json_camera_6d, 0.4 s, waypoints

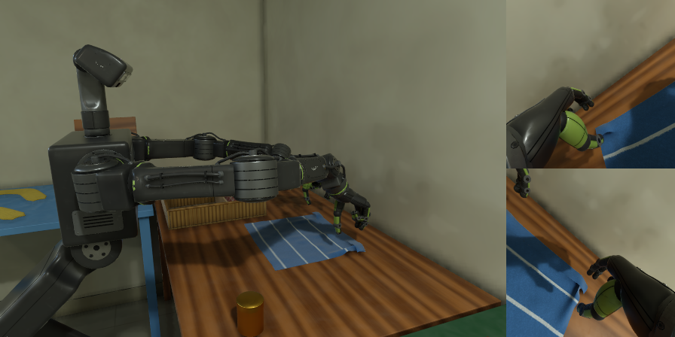R 281 171 1008, 3 97 24, 91 -13 40, 59, tips 15 10 124, 24 83 125, 6 84 126, -10 40 66, -21 39 60. L 237 109 1266, 21 94 28, -94 28 -22, 58, tips 15 -11 125, 24 -84 125, 7 -83 125, -10 -40 66, -22 -39 59. Base. Camera 488, -2 -97 -24
{"right": {"position": [0.281, 0.171, 1.008], "rotation": [-0.419, -0.208, 0.884, 0.907, -0.128, 0.400], "gripper": 0.059, "thumb": [0.015, 0.010, 0.124], "index": [0.024, 0.083, 0.125], "middle": [0.006, 0.084, 0.126], "ring": [-0.010, 0.040, 0.066], "little": [-0.021, 0.039, 0.060]}, "left": {"position": [0.237, 0.109, 1.266], "rotation": [0.283, 0.216, -0.935, -0.935, 0.279, -0.219], "gripper": 0.058, "thumb": [0.015, -0.011, 0.125], "index": [0.024, -0.084, 0.125], "middle": [0.007, -0.083, 0.125], "ring": [-0.010, -0.040, 0.066], "little": [-0.022, -0.039, 0.059]}, "base": [0.000, 0.000, 0.000]}

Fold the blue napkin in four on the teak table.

{"right": {"position": [0.200, 0.175, 0.995], "rotation": [-0.379, -0.216, 0.900, 0.925, -0.111, 0.363], "gripper": 0.059, "thumb": [0.015, 0.010, 0.124], "index": [0.024, 0.083, 0.125], "middle": [0.006, 0.083, 0.126], "ring": [-0.010, 0.040, 0.066], "little": [-0.021, 0.039, 0.060]}, "left": {"position": [0.125, 0.118, 1.231], "rotation": [0.216, 0.218, -0.952, -0.976, 0.073, -0.205], "gripper": 0.058, "thumb": [0.015, -0.011, 0.125], "index": [0.024, -0.083, 0.126], "middle": [0.007, -0.083, 0.125], "ring": [-0.010, -0.040, 0.066], "little": [-0.021, -0.039, 0.058]}, "base": [0.000, 0.000, 0.000]}
